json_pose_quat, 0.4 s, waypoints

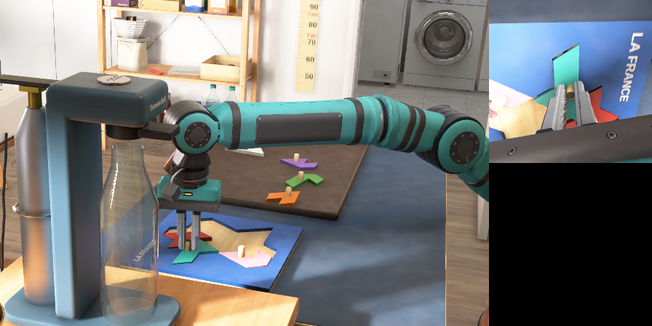R 934 534 35, 0 0 -100, 99 12 0, 12. Camera 612 1732 633, 17 -93 -33, -98 -20 4
{"arm": {"position": [0.934, 0.534, 0.035], "rotation": [0.002, 0.665, 0.747, -0.001], "gripper": 0.012}}

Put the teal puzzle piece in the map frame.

{"arm": {"position": [0.934, 0.534, 0.030], "rotation": [0.002, 0.661, 0.751, -0.001], "gripper": 0.000}}
